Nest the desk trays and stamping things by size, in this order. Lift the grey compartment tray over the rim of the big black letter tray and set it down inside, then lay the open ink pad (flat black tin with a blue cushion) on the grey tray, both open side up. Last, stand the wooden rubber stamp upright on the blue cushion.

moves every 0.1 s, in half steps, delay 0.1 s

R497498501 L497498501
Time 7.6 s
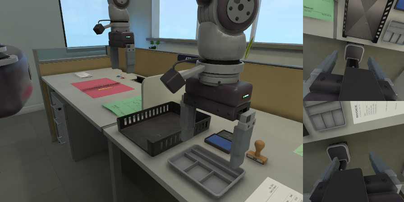C520 R527554323501600500563500422094e490437316 L474536423501600500563500422094e429429403

R498498508500500500460 L491498504
R500496523501500498460 L481494512
R503494549501500498462 L465490523
R508492577502500497500 L445486537
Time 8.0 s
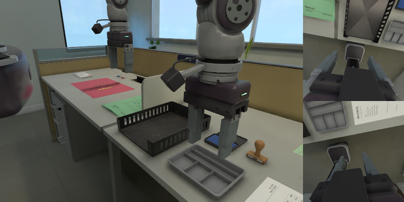C520 R527553328501600501563500422026e490438319 L470535425501600500563500422094e427428404

R510490599 L427484547
R512490612505500496500 L418480556
R513490615505500496500 L414478558
R513490618506500494500 L413478560
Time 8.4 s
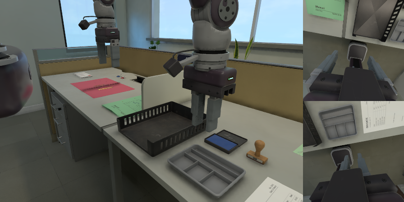C520 R530552353504600502563499422027e489440331 L453531438501600500563499422094e417423409

R512490612 L418478556
R512492608505502496500 L422480551
R511492591505500496500 L435484543
R509494563 L454488531
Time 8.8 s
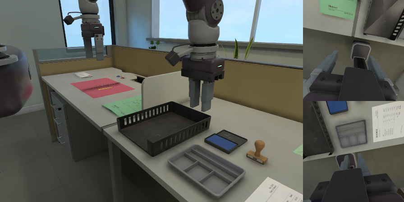C520 R533550374506600504563499422027e489444342 L438528448501600500563499422094e408420412

R504496535 L471492517
R501498514503500499500
R499498502
L499498497500500500500
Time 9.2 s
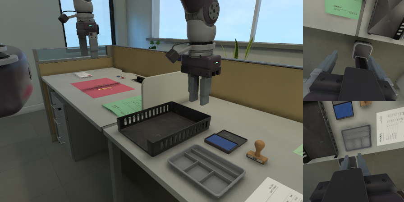C520 R534550377507600505563500422027e489445344 L436527450501600500563500422094e406419413

hold
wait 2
L498498499
L497496498
R498496496
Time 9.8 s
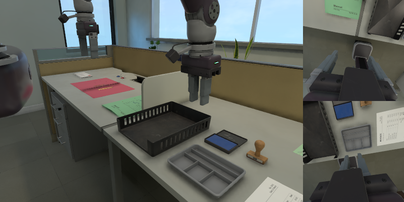C520 R534550377507600505563500422027e489445344 L436527450501600500563500422094e406419413

hold
hold
hold
L499500497
R498504499 L499504497
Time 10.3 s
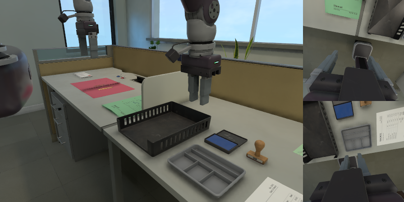C520 R534550377507600505563500422027e489445344 L436527450501600500563500422094e406419413

R498514499e500518500 L499514497e502516501
R498526499e500530500 L498524499e500528500
R498536499e500540500 L498536499e500540500
R500544500e502544501 L498544499e502544504
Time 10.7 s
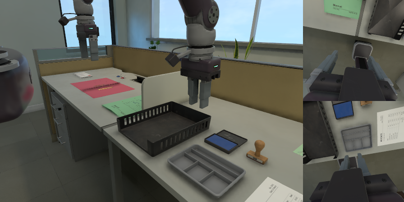C520 R533554377507600505563500422027e489450344 L436531450501600500563500422094e406424413

R499552497e503552502 L498552499e506548506
R499548497e502548501 L498548499e504546505
R498540499e502542501 L498542499e502544501
R498538499e500540500 L499540497e500542500
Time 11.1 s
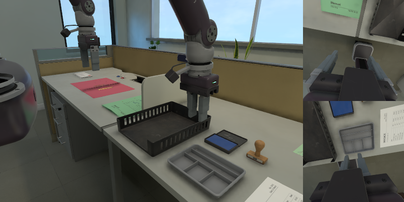C520 R534564377506600505563500422027e489460344 L436542450501600500563500422094e406434414

R498538499e500542500 L499538497e500542500
R499540497e500544500 L498540499e502542501
R498538499e500542500 L498538499e500542500
R498540499e500542500 L498540499e500542500
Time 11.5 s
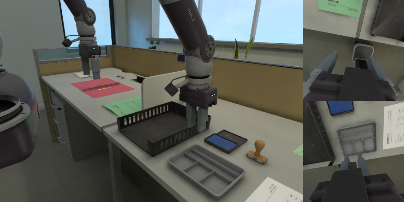C520 R533573377506600505563500422027e489469344 L436551450501600500563500422094e406443414

R500540500e502542501 L498540499e502542501
R499538497e502542501 L498538499e502540501
R498538499e500540500 L499538497e502540501
R498538499e500542500 L499538497e502542501
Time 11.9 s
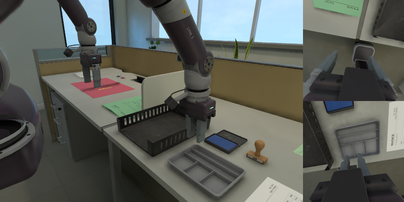C520 R534582377507600505563500422027e489477344 L436559450501600500563500422094e406451414

R498538499e500542500 L498538499e500542500
R501538498e500542500 L498540499e502542501
R498538499e500540500 L498538499e502542501
R498538499e500540500 L498538499e500542500
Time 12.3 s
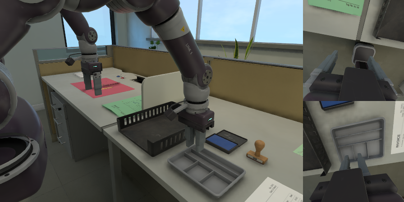C520 R534590377507600505563500422027e489486344 L436568450501600500563500422094e406460414

R498534499e498538499 L498534499e499540497
R499528497e498536496 L499528497e496536495
R498516499 L499516497e498524496
L498504499
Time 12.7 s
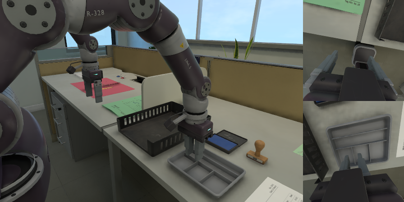C520 R534597377507600505563500422027e489493343 L436574449501600500563500422094e406467413

hold
hold
hold
hold
